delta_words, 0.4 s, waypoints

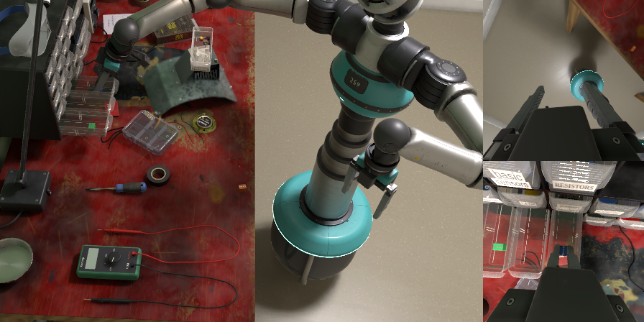R -321 1166 1148, -43 90 1, 1 0 100, 14. L 354 1028 698, 0 100 0, -70 0 72, 80. Camera 1274, 6 79 61, 100 -8 0

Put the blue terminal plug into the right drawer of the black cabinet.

R down 15 away 1 cw 1 close 14 L right 0 tipaway 0
